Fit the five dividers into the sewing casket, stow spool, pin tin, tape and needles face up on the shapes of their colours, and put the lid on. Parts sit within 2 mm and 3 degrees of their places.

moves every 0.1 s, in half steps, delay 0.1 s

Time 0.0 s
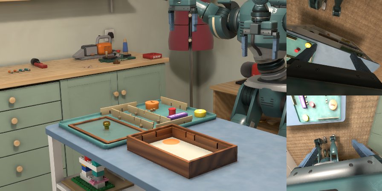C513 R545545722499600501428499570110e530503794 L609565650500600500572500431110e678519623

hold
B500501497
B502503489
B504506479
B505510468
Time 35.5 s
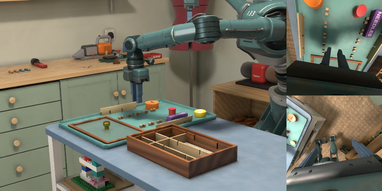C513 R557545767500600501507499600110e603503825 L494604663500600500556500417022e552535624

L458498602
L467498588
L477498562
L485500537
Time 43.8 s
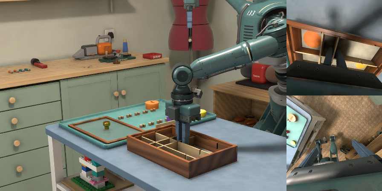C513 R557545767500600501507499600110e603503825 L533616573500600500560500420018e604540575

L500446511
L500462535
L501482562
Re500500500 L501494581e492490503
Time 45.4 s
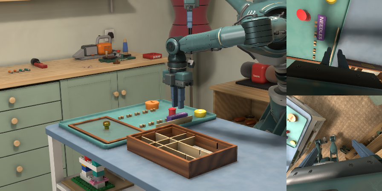C513 R557545767500600501507499600110e603503825 L533603629500600500561500421022e588534581

hold
hold
L502522501
L503544503500502500500
L503548503
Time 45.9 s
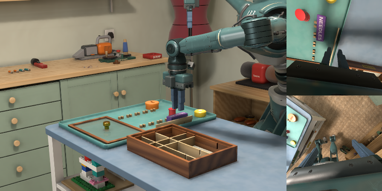C513 R557545767500600501507499600110e603503825 L533608629500600500560500420022e588535582

L501542503
L500538500
L500534500
L500520500
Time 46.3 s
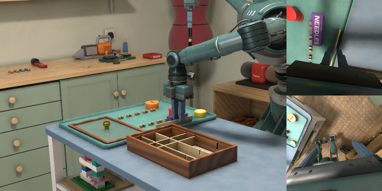C513 R557545767500600501507499600110e603503825 L533616629500600500560500420022e586537582

hold
hold
L500498500500500500478
hold
L500500500
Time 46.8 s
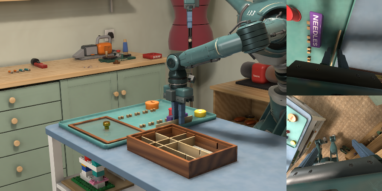C513 R557545767500600501507499600110e603503825 L533618629500600500560500420012e586538583

hold
hold
hold
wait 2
L500484500
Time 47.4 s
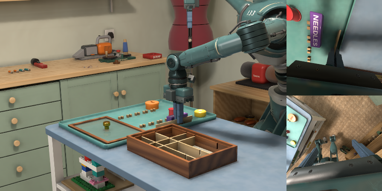C513 R557545767500600501507499600110e603503825 L533618629500600500560500420003e586538583

L500464500
L499444497500496500500
L501436494500490500500
L502454486500476500500e517484492
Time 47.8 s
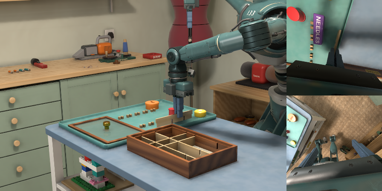C513 R557545767500600501507499600110e603503825 L533608629500600500562500421003e588536581

L501480474500460500500
L499494462500444500500
L503498451500434500500
L503500440500430500500
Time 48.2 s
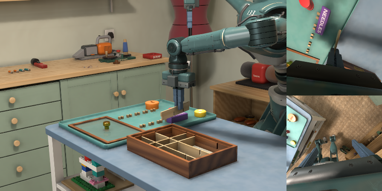C513 R557545767500600501507499600110e603502825 L533604624500600500581500442003e592535579

L503500431500428500500
L502500427499428502500
L503500425497428501500
L503500425498428499500
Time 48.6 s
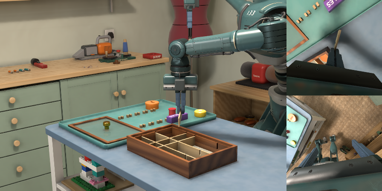C513 R557545767500600501507499600110e603502825 L534604607499600500600501500003e602537575

L503500425500430500500
L502500427500430500500
L502500427500428500500
L502500427499428502500
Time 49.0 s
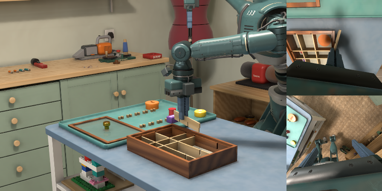C513 R557545767500600501507499600110e603502825 L535604592500600500589500546003e606538574

L505500426499430502500
L503500425500430500500
L502500427500428500500
L502500427498428499500
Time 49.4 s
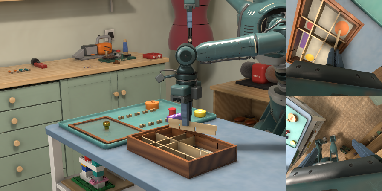C513 R557545767500600501507499600110e603502825 L536604574500600501545500589003e610539573

L502500427498430499500
L503500429498430499500
L503500431499430502500
L504500438499430502500
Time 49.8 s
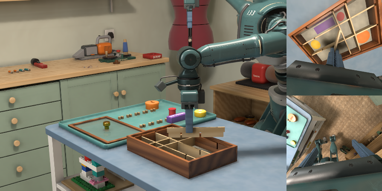C513 R557545767500600501507499600110e603502825 L537604560500600500499500600003e609539574

Re502500501 L503500449500432500500e485492504
L499500462498442499500
L499498473497456501500
L503508484500474500500
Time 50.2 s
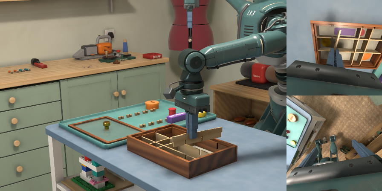C513 R557545767500600501507499600110e603502825 L537604548500600500451500587003e606538574

L501512492500488500500
hold
L499502502
hold
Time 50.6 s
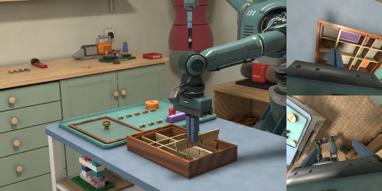C513 R557545767500600501507499600110e603502825 L537606546500600500440500580003e605538575

hold
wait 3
L498500499502500501500
L496502498
L498510499504500495500
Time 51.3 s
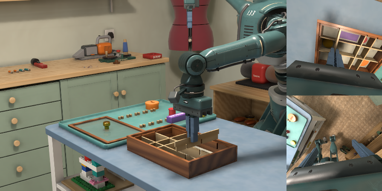C513 R557545767500600501507499600110e603502825 L537606546500600500440500580003e605538575

L500518500506500492500
L500522500
L500522500
L500518500
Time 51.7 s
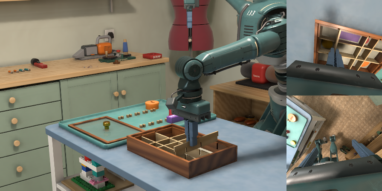C513 R557545767500600501507499600110e603502825 L537609546504600503440500580003e601539576

L500516500
L500518500
L500516500
L498510499
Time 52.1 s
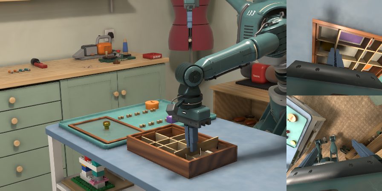C513 R557545767500600501507499600110e603502825 L537613546503600503440500580003e600539576

L498504499
L500506500499500502500
L500510500498500504500
L500512500498500505500
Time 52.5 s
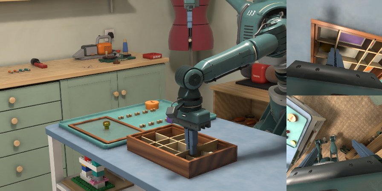C513 R557545767500600501507499600110e603502825 L537615546502600502440500580003e600540576

L501512503496500505500
L501512503
L500510500
hold
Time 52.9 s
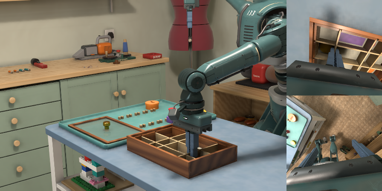C513 R557545767500600501507499600110e603502825 L537617546500600500440500580003e602540576

hold
hold
L500504500500500500511
L500502500
L500488500
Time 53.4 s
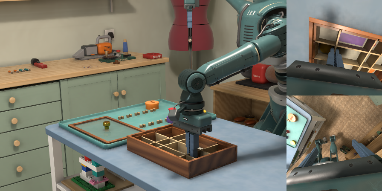C513 R557545767500600501507499600110e603502825 L537618546500600500440500580007e602540576

L500468500500498500540
L501452503
L500446511
L498464534
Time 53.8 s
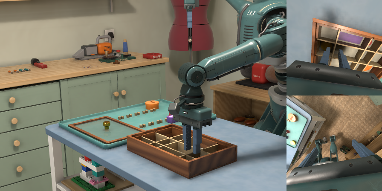C513 R557545767500600501507499600110e603502825 L537612546500600500439500579032e604539575

L497484560
L495496588
L493500609
L491502621
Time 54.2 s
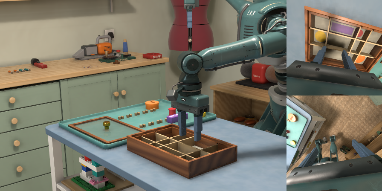C513 R557545767500600501507499600110e603502825 L536606562500600500439500579052e609539574

L492502624
L494500625
Re500500500 L494500625e471488507
L492500624
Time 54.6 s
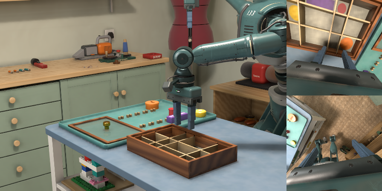C513 R557545767500600501507499600110e603502825 L535606586500600500439500579052e607539574

L491500623
L493502622
L492500624
L492500624e430484534
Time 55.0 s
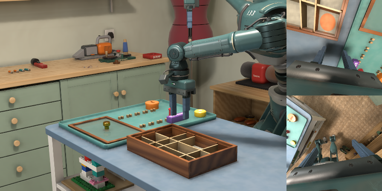C513 R557545767500600501507499600110e603502825 L533607613500600500439500580052e596536578

L494500625
L492500624
L493502622
L495500614e427490564
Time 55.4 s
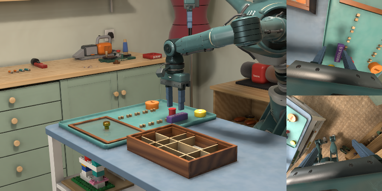C513 R557545767500600501507499600110e603502825 L531607644500600500439500579052e575533591

L495500599
L495500570
L498504543
L500502520
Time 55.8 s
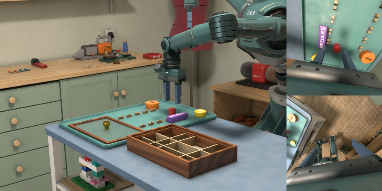C513 R557545767500600501507499600110e603502825 L530607662500600500439500579052e566532600

hold
hold
hold
hold
L499520497
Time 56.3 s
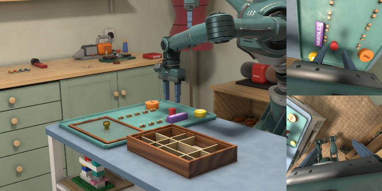C513 R557545767500600501507499600110e603502825 L530607664500600500439500579052e564533602

L497538497
L499540497500502500500
L498530499
L500516500
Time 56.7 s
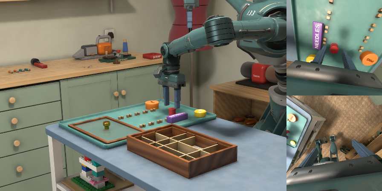C513 R557545767500600501507499600110e603502825 L529613664500600500440500580052e564535602

hold
hold
L500500500500500500474
hold
hold
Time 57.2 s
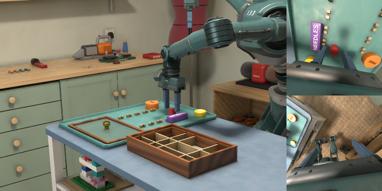C513 R557545767500600501507499600110e603502825 L529615664500600500440500580050e563536602

hold
hold
hold
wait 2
L500482500
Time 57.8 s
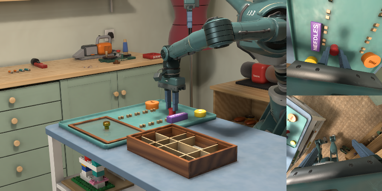C513 R557545767500600501507499600110e603502825 L529615664500600500440500580029e563536602

L501464498
L499446493
L497438483e516470485
L492454459500498500500e525478474
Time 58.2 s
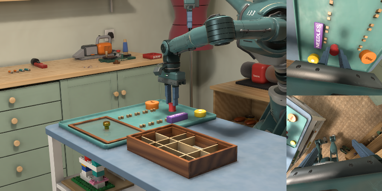C513 R557545767500600501507499600110e603502825 L529608663500600500440500580029e565534601

L487478431500496500500e538492460
L480494403
L476500384
L475502375
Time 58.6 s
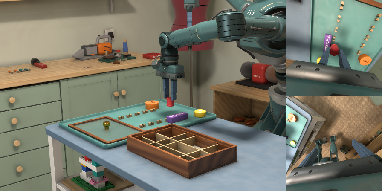C513 R557545767500600501507499600110e603502825 L526602646500600501439499579029e576532590

L475500375
L475500375
L475500375
L475500375e527504484
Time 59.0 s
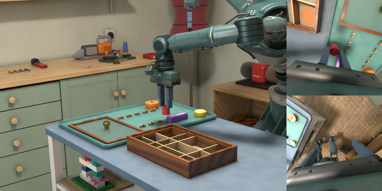C513 R557545767500600501507499600110e603502825 L521602621500600501439499579029e584534584

L474500377499498502500e518500490
L474500377e506500496
L474500377
L476500377
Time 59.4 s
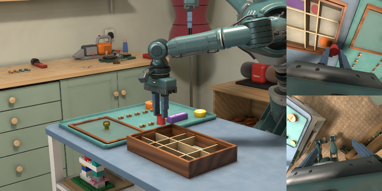C513 R557545767500600501507499600110e603502825 L516602594500600501438499578029e588535581

L476500384
L478500402
L485502427498500499500
L490510458
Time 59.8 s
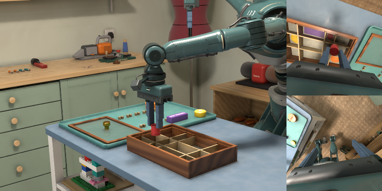C513 R557545767500600501507499600110e603502825 L511602566500600501438499578029e582537585

L495516482
L498512495
hold
hold
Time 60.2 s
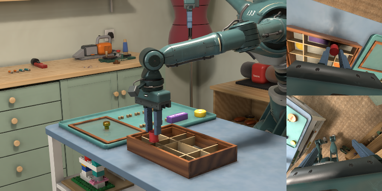C513 R557545767500600501507499600110e603502825 L510604562500600500438500578029e580538586

hold
hold
L500516500500502500500
L500532500500506500500
L499538502
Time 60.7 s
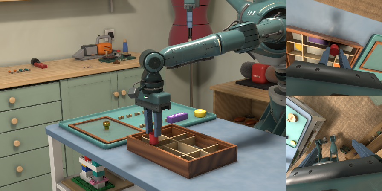C513 R557545767500600501507499600110e603502825 L510608562500600500439500580029e579539587

L499534502
L499526502
L500518500
L500510500
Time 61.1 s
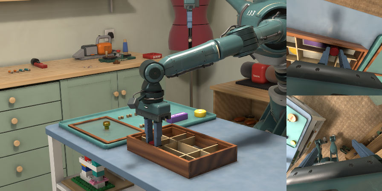C513 R557545767500600501507499600110e603502825 L510613562500600500440500580029e578542587

L500504500500500500510
L500500500500500500503
hold
hold
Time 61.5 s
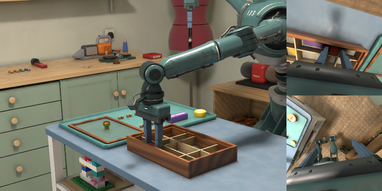C513 R557545767500600501507499600110e603502825 L510614562500600500440500580032e578542588

hold
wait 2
L498496499500500496468
L496492500500500491500
L495492502499500488500
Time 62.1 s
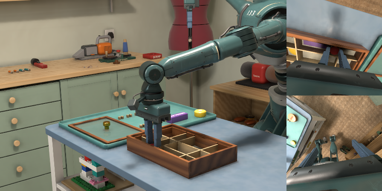C513 R557545767500600501507499600110e603502825 L510613562501600500440501580024e577542588

L495490502498500490500
L496490500498500490500
L496492500498500490500
L497500503500500491500
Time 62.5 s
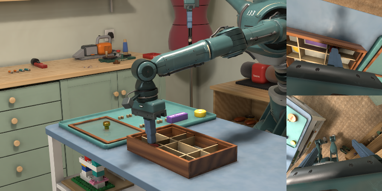C513 R557545767500600501507499600110e603502825 L509611562510600499440507580000e568544597

L497506501499500493500
L499514502
L499518502
L501512498
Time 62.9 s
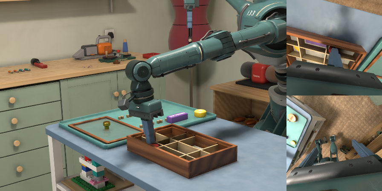C513 R557545767500600501507499600110e603502825 L508613563514599498440510580000e564547602

hold
hold
hold
L503504499
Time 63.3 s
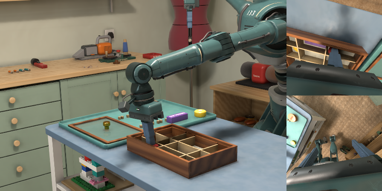C513 R557545767500600501507499600110e603502825 L508613563514599498440510580000e564548603

L505502498
hold
L503500499
L501490498
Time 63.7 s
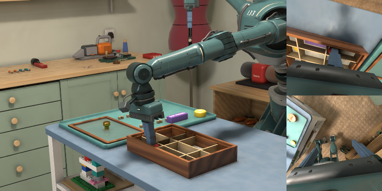C513 R557545767500600501507499600110e603502825 L509613563514599498440510580000e565547601

L501480498
L508480501502500505500
L515488505501500512500
L521490507502500516500
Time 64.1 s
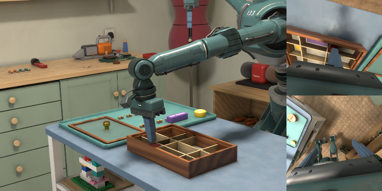C513 R557545767500600501507499600110e603502825 L510610563511599499440508580000e569543596

L521490512503500517500
L517492510502500514500
hold
hold
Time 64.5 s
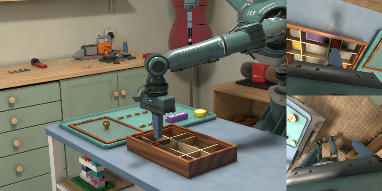C513 R557545767500600501507499600110e603502825 L514608565500600500440500580000e584539584

L499500502
hold
hold
hold
L500494515500502500540e502488501
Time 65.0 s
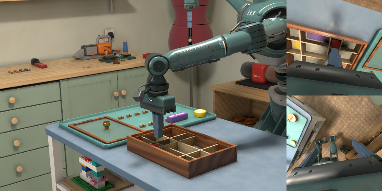C513 R557545767500600501507499600110e603502825 L514608565500600500440500580000e585539583

L500486535500504500540
L499488565500506500540
L497496593500508500540
L496500612500512500540
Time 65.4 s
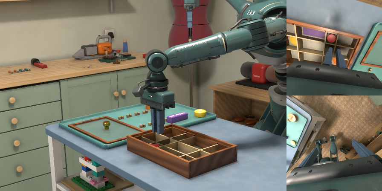C513 R557545767500600501507499600110e603502825 L514606576500600500443500582023e586536582

L498500622502514501540
L498500626502518501540
L497500628501520498535
L497500628501524498500e458486529
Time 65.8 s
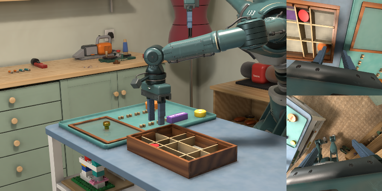C513 R557545767500600501507499600110e603502825 L513606603500600500453500588059e582535585

L497500628500526500500
L498500626502526501500
L498500626503528499500
L498500626501528498500
